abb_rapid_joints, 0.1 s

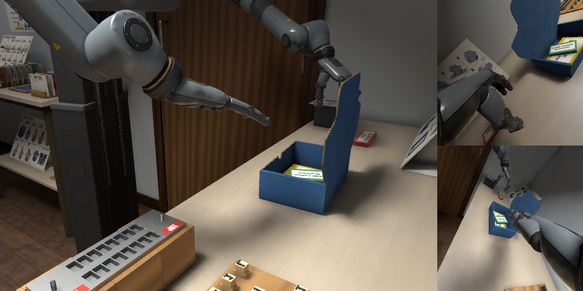R joints -16 101 -40 125 22 11 32, 369 -301 171, 11 13 -99, 63 75 17, 28, tips 58 103 74, 33 142 96, 6 153 101, -22 144 97. L joints 30 67 -61 105 50 -32 20, 552 228 135, -1 -1 -100, -83 56 1, 67, tips 17 -5 123, 27 -88 125, 6 -88 125, -16 -89 121. Torso joints 820. Base. Camera 577 -831 376, -32 88 -34, 94 33 -1
T_ROB_R: MoveAbsJ [-16.4,101.4,-40.4,124.7,22.1,10.6,32.5], vmax, fine, tool0;
T_ROB_R: g_MoveTo 28.4;
T_ROB_R: Set_thumb [58.1,102.9,74.1];
T_ROB_R: Set_index [33.3,142.3,96.4];
T_ROB_R: Set_middle [5.6,153.1,101.5];
T_ROB_R: Set_ring [-21.8,144.0,97.2];
T_ROB_L: MoveAbsJ [30.1,67.0,-60.9,105.4,50.4,-31.6,20.4], vmax, fine, tool0;
T_ROB_L: g_MoveTo 66.8;
T_ROB_L: Set_thumb [17.1,-4.9,123.4];
T_ROB_L: Set_index [27.3,-88.2,124.8];
T_ROB_L: Set_middle [5.6,-88.2,125.0];
T_ROB_L: Set_ring [-16.3,-88.7,120.7];
Set_torso [819.6];
Set_base [0.0,0.0,0.0];

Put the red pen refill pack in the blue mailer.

T_ROB_R: MoveAbsJ [-16.3,101.4,-40.5,124.6,22.0,10.6,32.5], vmax, fine, tool0;
T_ROB_R: g_MoveTo 28.8;
T_ROB_R: Set_ring [-22.1,144.8,96.5];
T_ROB_L: MoveAbsJ [31.6,63.8,-59.3,96.9,50.6,-31.9,22.7], vmax, fine, tool0;
T_ROB_L: g_MoveTo 66.9;
T_ROB_L: Set_thumb [17.2,-4.7,123.4];
T_ROB_L: Set_index [27.5,-88.5,124.8];
T_ROB_L: Set_middle [5.6,-88.0,125.0];
T_ROB_L: Set_ring [-15.8,-88.1,120.7];
